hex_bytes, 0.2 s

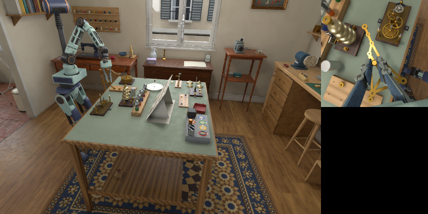R -470 706 1712, 19 91 -38, -90 0 -44, 15. Base. Camera 890, 1 50 87, 100 -2 0

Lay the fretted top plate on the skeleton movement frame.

97C94E8A472F80B9B4FF3800800800
